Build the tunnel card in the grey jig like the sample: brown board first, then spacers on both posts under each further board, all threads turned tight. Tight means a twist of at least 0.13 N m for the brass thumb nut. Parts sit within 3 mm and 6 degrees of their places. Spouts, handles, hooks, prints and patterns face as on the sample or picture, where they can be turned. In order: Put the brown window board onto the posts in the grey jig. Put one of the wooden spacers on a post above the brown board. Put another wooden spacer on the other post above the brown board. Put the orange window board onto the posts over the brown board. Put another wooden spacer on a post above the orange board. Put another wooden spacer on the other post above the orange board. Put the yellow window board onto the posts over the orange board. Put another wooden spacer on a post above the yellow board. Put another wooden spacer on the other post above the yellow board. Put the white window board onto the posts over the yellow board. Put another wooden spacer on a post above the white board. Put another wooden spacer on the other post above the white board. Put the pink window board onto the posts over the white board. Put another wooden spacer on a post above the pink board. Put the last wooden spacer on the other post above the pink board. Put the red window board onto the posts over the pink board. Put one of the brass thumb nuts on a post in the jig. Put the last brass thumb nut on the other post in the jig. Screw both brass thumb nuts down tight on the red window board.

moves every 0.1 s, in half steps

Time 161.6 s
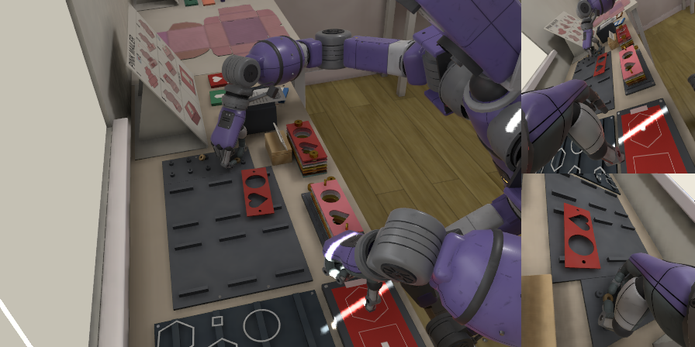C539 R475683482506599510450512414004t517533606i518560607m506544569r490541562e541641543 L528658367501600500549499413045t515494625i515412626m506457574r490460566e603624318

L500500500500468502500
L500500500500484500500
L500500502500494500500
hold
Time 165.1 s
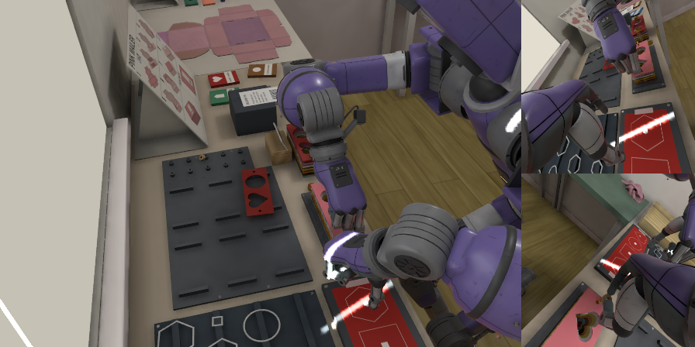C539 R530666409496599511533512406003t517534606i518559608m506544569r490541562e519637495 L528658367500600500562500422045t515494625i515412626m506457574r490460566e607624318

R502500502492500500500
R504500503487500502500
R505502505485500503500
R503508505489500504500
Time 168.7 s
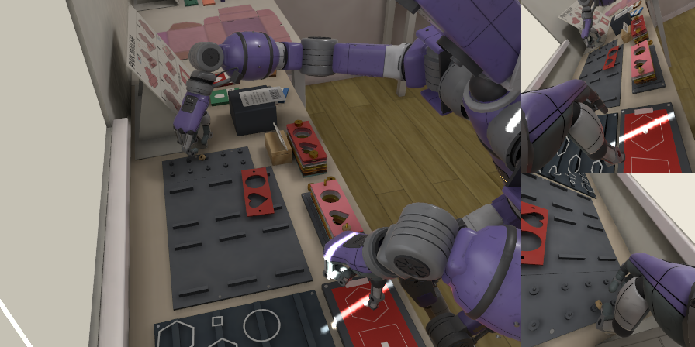C539 R454674486502600504450504414011t517528606i517566608m506543574r490540566e530639530 L528658367500600500562500422045t515494625i515412626m506457574r490460566e607624318

R504500501500506500500
R510500500500510500500
R518504502500520500500
R524510501500528500500
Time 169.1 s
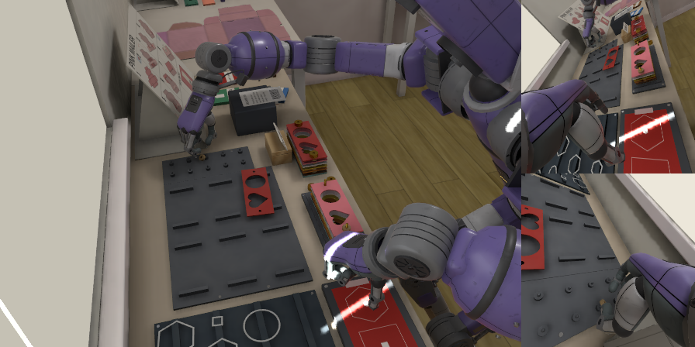C539 R456675486502600504440504420011t517528606i517566608m506543574r490540566e532640534 L528658367500600500562500422045t515494625i515412626m506457574r490460566e607624318

R520520500500524500500e524502531
R513528498500514500500
R506532499498506500500
R502530500
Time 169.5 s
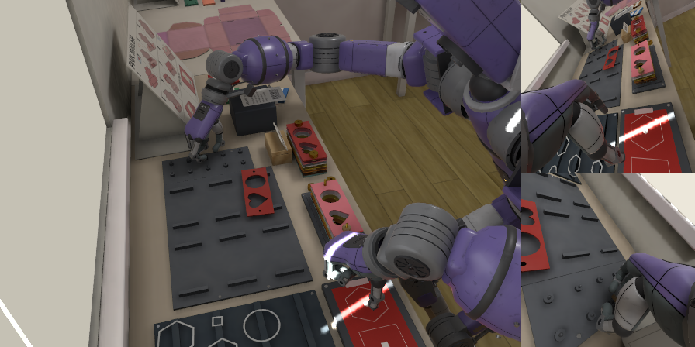C539 R459681486503600503433504426011t517528606i517566608m506543574r490540566e536641538 L528658367500600500562500422045t515494625i515412626m506457574r490460566e607624318

R499516504500500500500
R497506505
R494502509
R491500513
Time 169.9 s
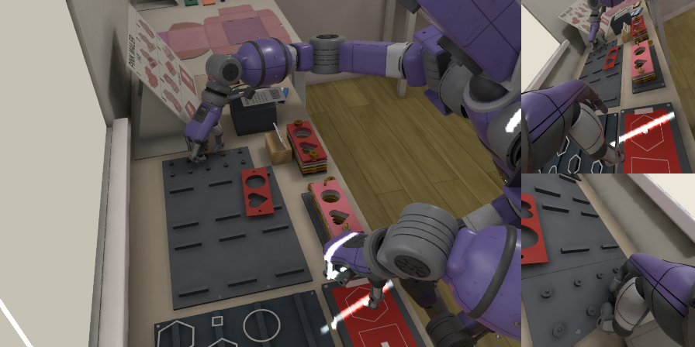C539 R458682487503600503433504426011t517528606i517566608m506543574r490540566e536642538 L528658367500600500562500422045t515494625i515412626m506457574r490460566e607624318

R491500513
R494498509
R497496504
R500492500t500502500
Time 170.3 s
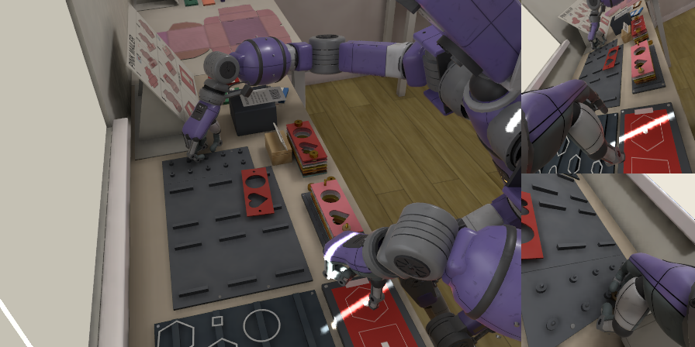C539 R457682489503600503433504426011t517528606i517566608m506543574r490540566e536642538 L528658367500600500562500422045t515494625i515412626m506457574r490460566e607624318

R498480500502500500500i500498499m500500499r500500499
R496472499504500501500m500500498r500500497
R487478495511500504500t500499500i500499500m500500501r499500500
R479488494519500506500t500501500i500499500m500500499r500500499
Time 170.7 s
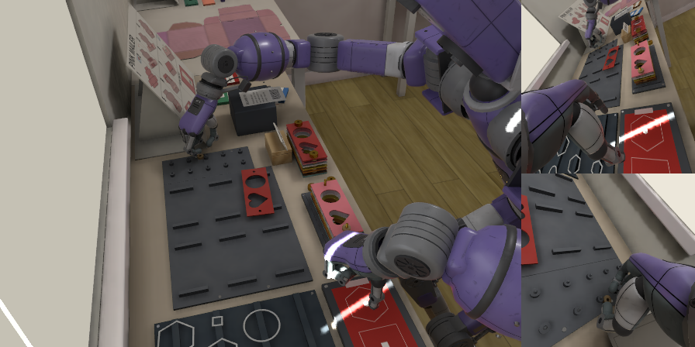C539 R455677488501600509433507426009t517530606i518565607m506543573r490540565e534640536 L528658368500600500562500422045t515494625i515412626m506457574r490460566e607624318

R479496494520498504500i500499500m500500498r500501499
R485498495514498503500t500501500i500499500m500500501r500500501
hold
R500500500502500502500t500499500
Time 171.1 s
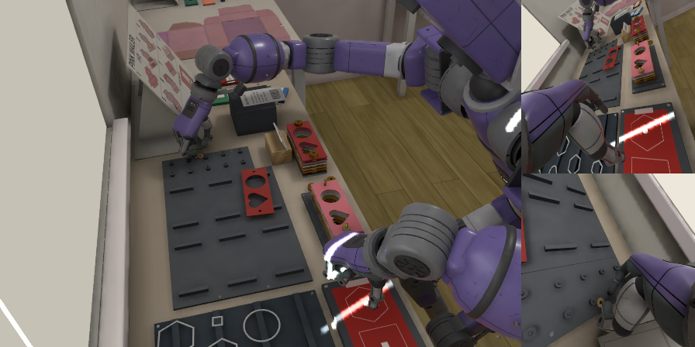C539 R452677488499598517433512427008t517531606i518564608m506543574r490540566e531639532 L528658367500600500562500422045t515494625i515412626m506457574r490460566e607624318

R500500502
hold
hold
R500500500504498503500
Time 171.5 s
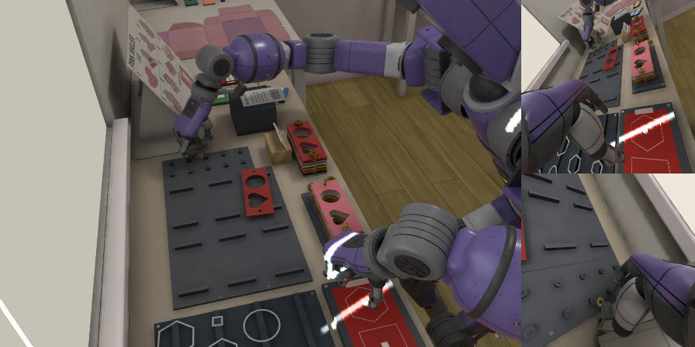C539 R452677488498598518433512427009t517530606i518564608m506543574r490540566e532639533 L528658367500600500562500422045t515494625i515412626m506457574r490460566e607624318

R502500500507494507500
R502504500510492512500
R500512498512490513500
R500522498509494508500
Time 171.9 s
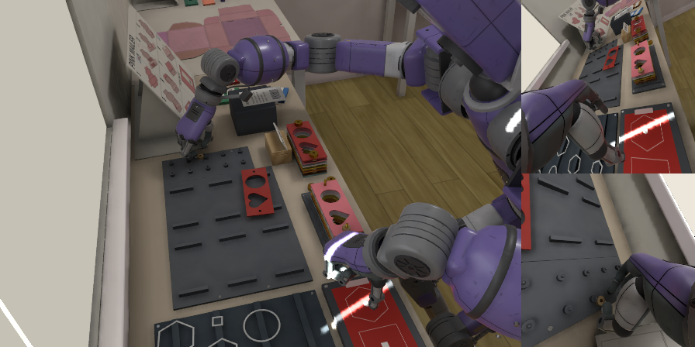C539 R452678488489596525437512424009t517530606i518564608m506543574r490540566e533639534 L528658367500600500562500422045t515494625i515412626m506457574r490460566e607624318

R500528500503498505500
R500524502
R500514500t500503500i500497500
R502508500t500505500i500495500
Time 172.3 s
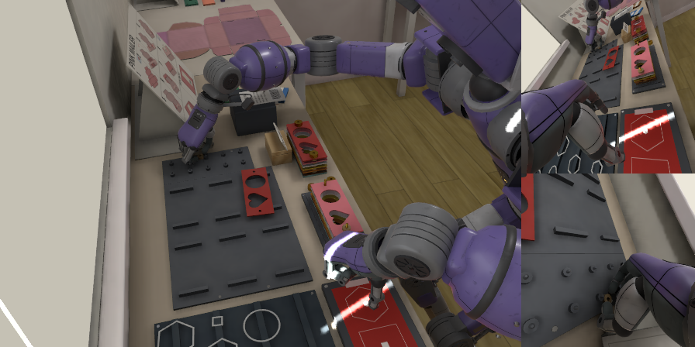C539 R452682488487596525437512423007t517531606i518563608m506543574r490540566e533641535 L528658367500600500562500422045t515494625i515412626m506457574r490460566e607624318

R502504500
R500504500i500495500
Rt500498500i500499500
Rt500499499m500500499r500500498
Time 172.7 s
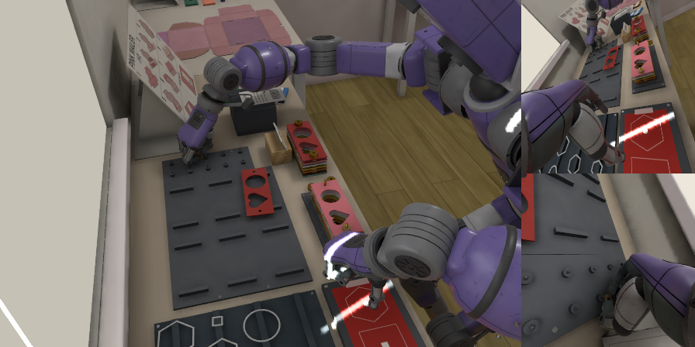C539 R452682488487596525437511423004t517532607i518559608m506543574r490540566e534641535 L528658367500600500562500422045t515494625i515412626m506457574r490460566e607624318

Rt500501498i500498499m500500497
Rt500502499r500500497
Rm500500497r500501498
Rr500501498
hold
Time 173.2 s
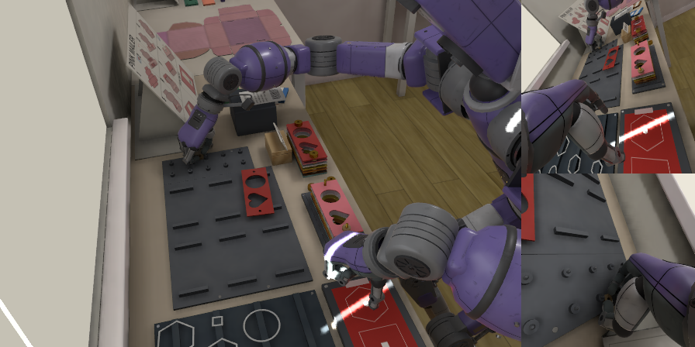C539 R452683488487596525437511423003t517533606i518559607m507543570r490541562e534641535 L528658367500600500562500422045t515494625i515412626m506457574r490460566e607624318

R502500502
R502494500
R502486498
R514466491500496500500e501480506
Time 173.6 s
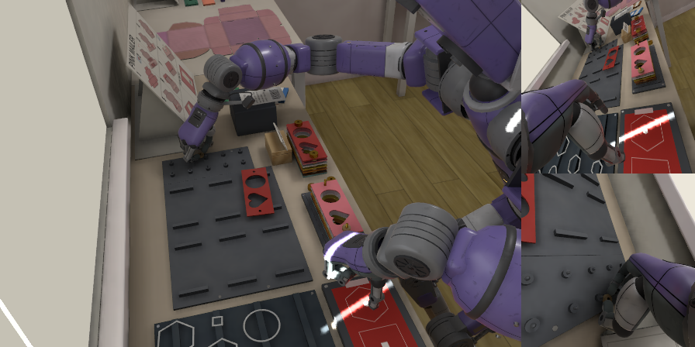C539 R452681488487596525437512423003t517533606i518559607m507543570r490541562e534641535 L528658368500600500562500422045t515494625i515412626m506457574r490460566e607624318

R531448480500494500500
R549442469500492500500i500498500
R566444458500490500500
R580456449500488498500
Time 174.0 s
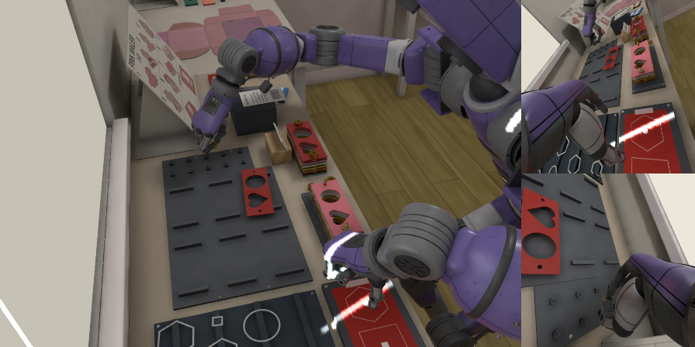C539 R463669482485596525442512420003t517533606i518559608m507543570r490541562e535636538 L528658368500600500562500422045t515494625i515412626m506457574r490460566e607624318

R587472446500486498500t501502500i501497499
R591486443500484498500
R591496443500486498500
R594500442498486498500e503496505
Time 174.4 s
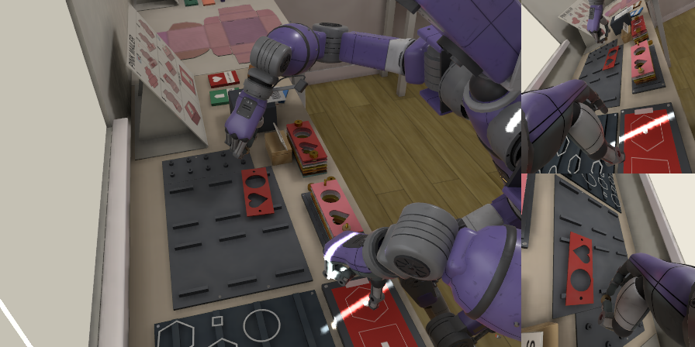C539 R485665468483596523452512413003t518533607i519558608m507543570r490541562e537636541 L528658367500600500562500422045t515494625i515412626m506457574r490460566e607624318

R596502440498484498500e497494495
R594502440500484500500e490498488
R592500439500484500500e484500480
R592500441498486498500e479500473
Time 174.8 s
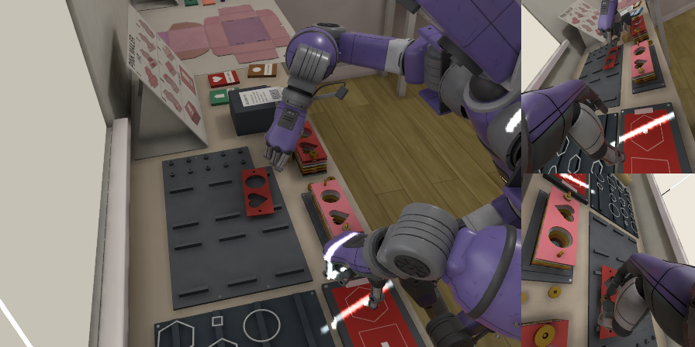C539 R506665455480596521462512408003t518533607i519558608m507543570r490541562e536635539 L528658367500600500562500422045t515494625i515412626m506457574r490460566e607624318

R591500443498486498500e476498469
R579500451500486498500
R563500460500488498500
R540502474
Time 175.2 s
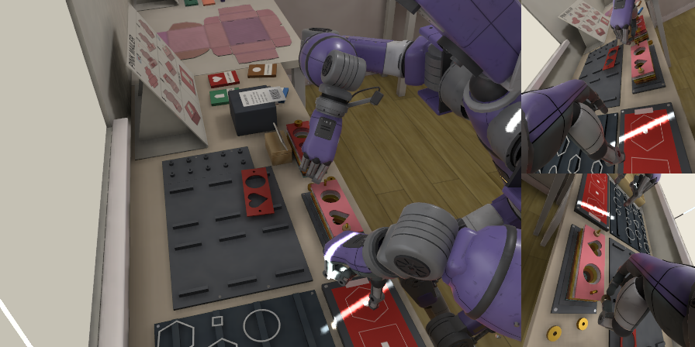C539 R520665445479596519470512405003t518533607i519558608m507543570r490541562e530634531 L528658367500600500562500422045t515494625i515412626m506457574r490460566e607624318

R521500486498498500500
R509500494
hold
R500500500500498498500
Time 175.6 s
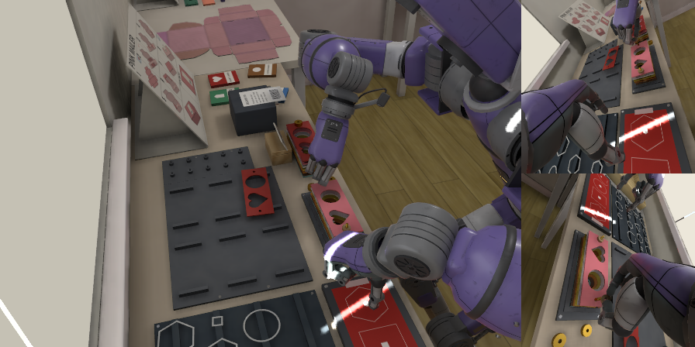C539 R523666443479596518472512405003t518533607i519558608m507543570r490541562e529635529 L528658368500600500562500422045t515494625i515412626m506457574r490460566e607624318

hold
R498500502500500500500
hold
R500500498503500496500
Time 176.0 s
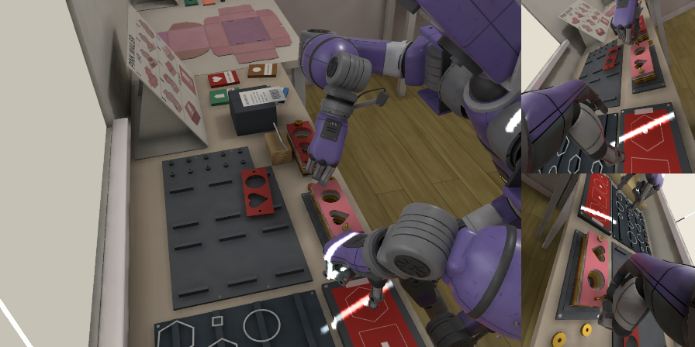C539 R523666444479596519472512405003t518533607i519558608m507543570r490541562e529635530 L528658368500600500562500422045t515494625i515412626m506457574r490460566e607624318

R502500498506500493500
R503500496506502489500 L497500505500498500500
R503502496507502487500 L493500513500496500500
R500506498506502491500 L485500534500490500500
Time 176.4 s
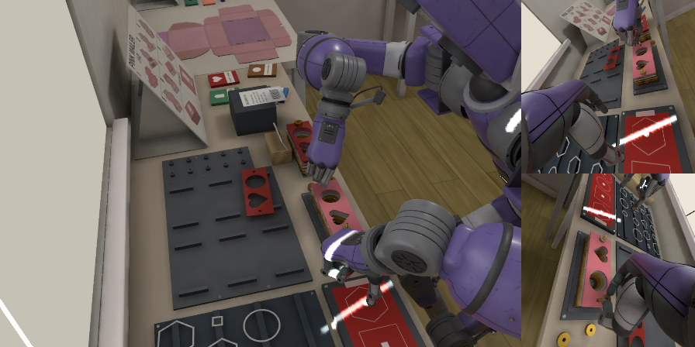C539 R524666443487596523472519406003t518533607i519558608m507543570r490541562e527634527 L527658370500600500564500423045t515494625i515412626m506457574r490460566e606623318

R500510500t500502499i500499499 L475500554500482500500
R500516500t500501500 L462500578500472500500e442478515
R500520500t500499500i500501500 L454500593500468500500e426468522
R500518500t500498500i500502500 L452500603500466500500
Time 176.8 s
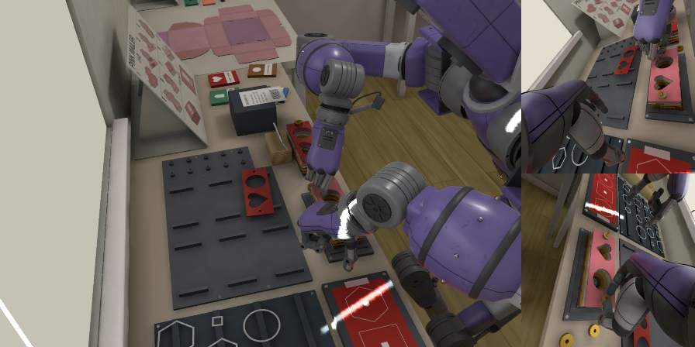C539 R524669443488596524472520406003t518533607i519558608m507543570r490541562e527636526 L518658387501600499579499438045t515494625i515412626m506457574r490460566e593619321

R500512502t500499500i500501500 L452500603500464500500
R500500502t500497500i499504500m500500501r500500501 L450500604502464502500
R495488505498500500500i499505500m500500503r500499503 L450498604502464502500e400464571
R480470518496502497500i499504500m500500503r500499503 L450500604500462500500e401458586
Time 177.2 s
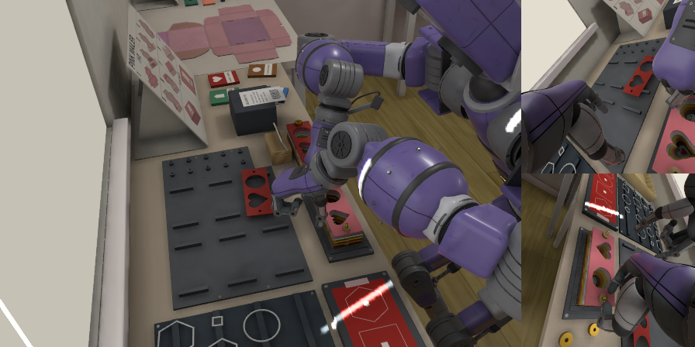C539 R523668444488596524472520406008t518530607i518563608m507543572r490540564e528636527 L507658410501600500592499462045t515494625i515412626m506457574r490460566e571612333

R466460536495504497500m500500503r500500503 L450502602500462500500
R446466556493508496500 L450508604502464502500
R430478573489510496500r500500501 L450516604502464502500e422486613
R420490582487510495500 L452532605500464500500
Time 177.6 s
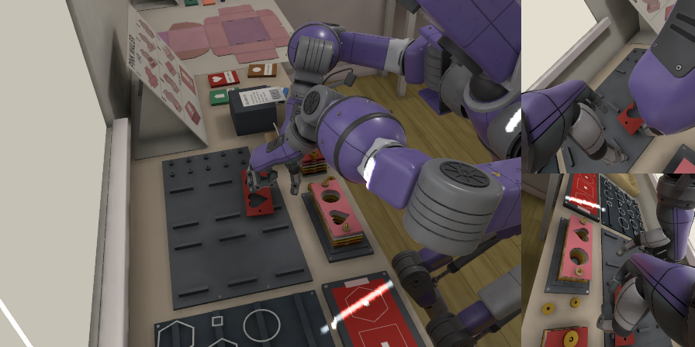C539 R510662457493598517467514407009t518529607i518564608m507543574r490540566e535634538 L496660432500600500599500488045t515494625i515412626m506457574r490460566e552606356

R417496587487510495500 L453544601500466500500
R417500587489510496500t500501499 L460548584500470502500
R418500583489510496500e532498531 L471542561500476502500e472520586
R418500583489510496500e522496521 L482530539500486500500e482510556
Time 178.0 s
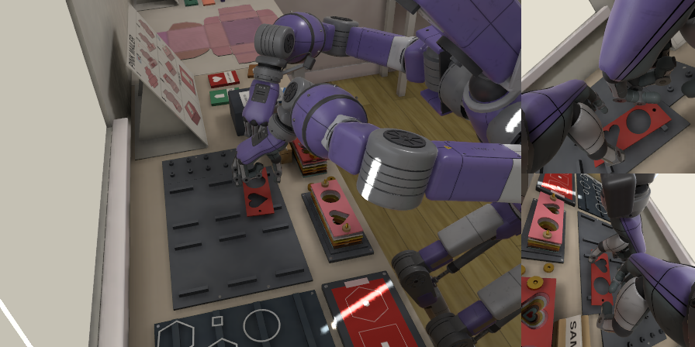C539 R492662476498600508460507408009t518530606i518564608m507543574r490540566e544635548 L489670449500600500600500509045t515494625i515412626m506457574r490460566e542610380

R420500584488510498500 L490516518500494500500e492508529
R433500568490508498500 L497506505
R448500553492506498500
R469502532496504499500
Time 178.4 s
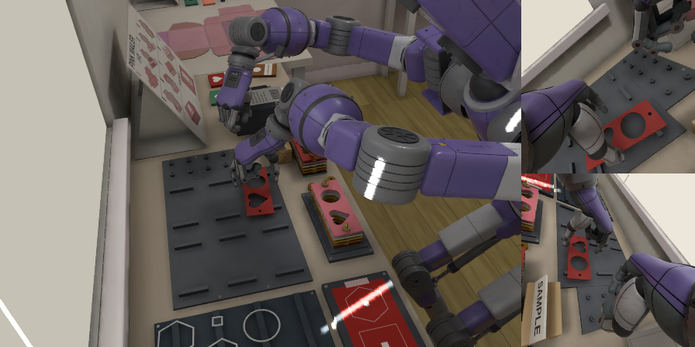C539 R479662489500600501455501410008t518530606i518564608m507543574r490540566e546635549 L488671451500600500599500510045t515494625i515412626m506457574r490460566e541611383

R484500517498502500500
R495500505
R498500502
hold
hold
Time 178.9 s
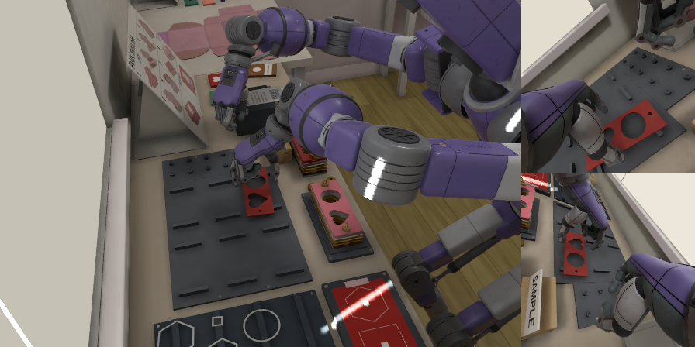C539 R477662491500600500455500411008t518530606i518564608m507543574r490540566e546635549 L488671451500600500600500510045t515494625i515412626m506457574r490460566e541611383

L498506500
L498512500
L500524500
L502530500
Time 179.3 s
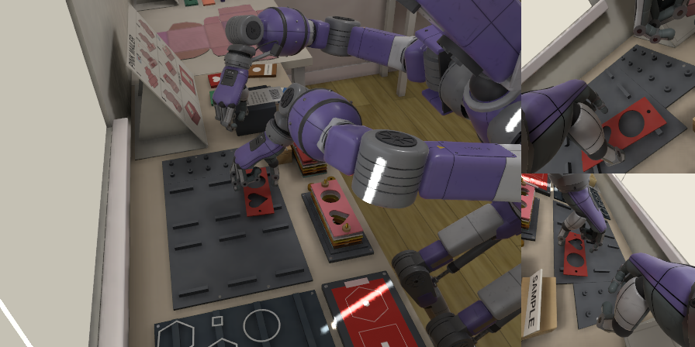C539 R477662491500600500455500411008t518530606i518564608m507543574r490540566e546635549 L488675451500600500599500510045t515494625i515412626m506457574r490460566e540613383

L500526500
L500516500i500502500
L500510500t500497500i500504500
hold
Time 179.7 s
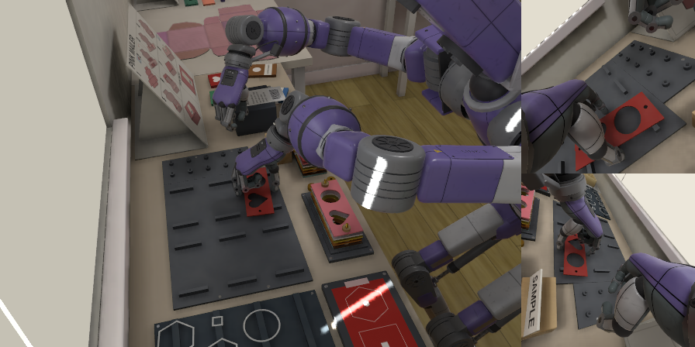C539 R477662491500600500455500411008t518530606i518564608m507543574r490540566e546635549 L488678451500600500600500510042t515493625i515415626m506457574r490460566e540615384

Li500504500
Lt500498500i500504500
Lt500498500i500504500
Lt500498500i500505500
Lt500497500i500505500
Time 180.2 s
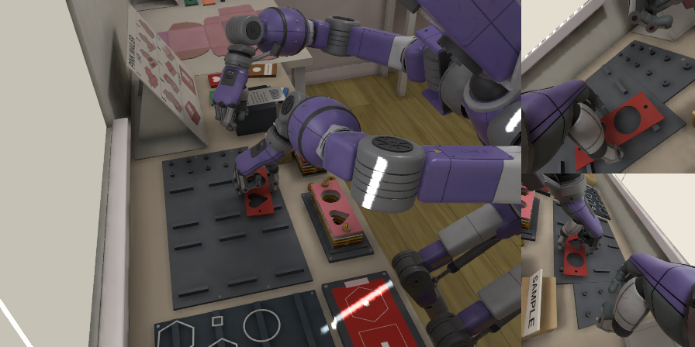C539 R477662491500600500455500411008t518530606i518564608m507543574r490540566e546635549 L488678451500600500600500510037t515491625i515420626m506457574r490460566e540615384

Lt500499500i500502500
Lt501498500i501502500m500500498r500500498
Lt501496500i501503500m500500497r500500497
L500498500m500500497
L500492498m500500497r500499498
L505482495
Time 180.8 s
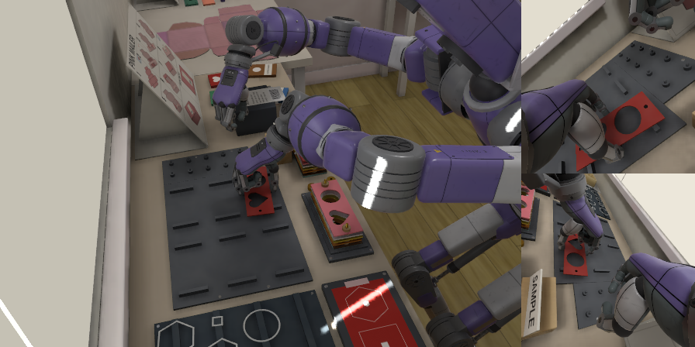C539 R477662491500600500455500411008t518530606i518564608m507543574r490540566e546635549 L488677451500600500600500510037t515490625i515420626m506456570r490459563e540615383

L519462486500498500500
L539446471500496500500e518458463
L563444454500494500500e527448446
L582450439500494500500
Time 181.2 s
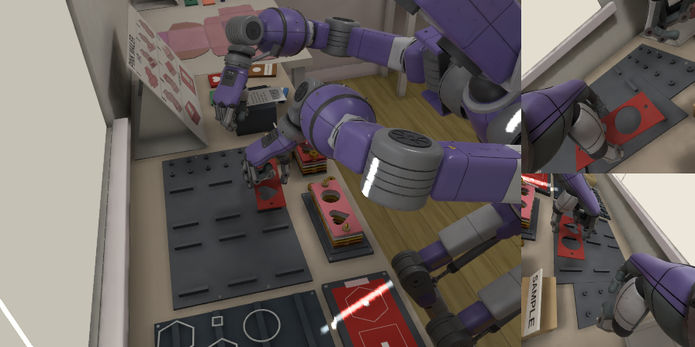C539 R477662491500600500455500411008t518530606i518564608m507543574r490540566e546636549 L496668444500600500599500513037t515490625i515420626m506457569r490459562e543607376

L594466429500492500500
L596486428500492498500
L587498436498492498500
L567500451498494498500e530486455
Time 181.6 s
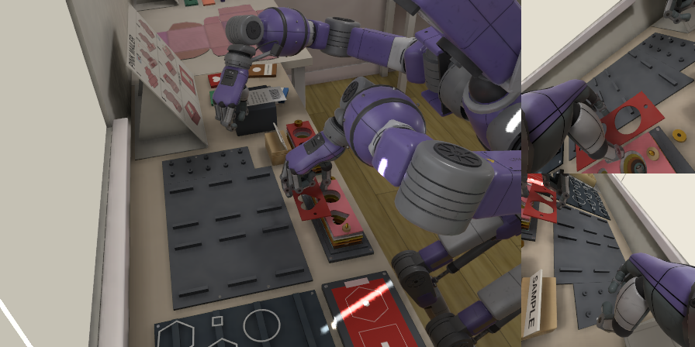C539 R477662490500600500455500411008t518530606i518564608m507543574r490540566e546636549 L516663430499600500598501518037t515490625i515420626m506457569r490459562e551603360

R500500500 L543500468
L522500484
L507502493
hold
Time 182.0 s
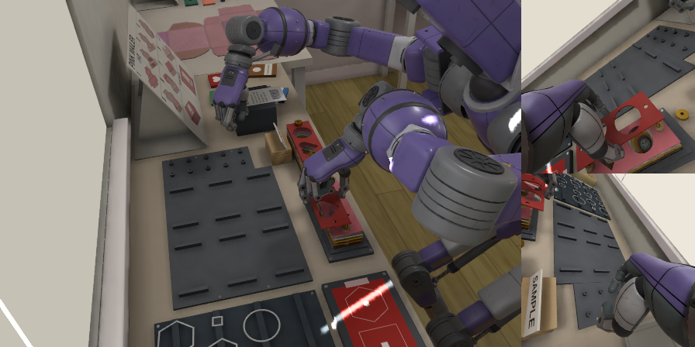C539 R477662490500600500455500411008t518530606i518564608m507543574r490540566e546636549 L522663425500600500598500519037t515490625i515420626m506457569r490459562e555601355

hold
hold
L504500503
L508500502498500500500
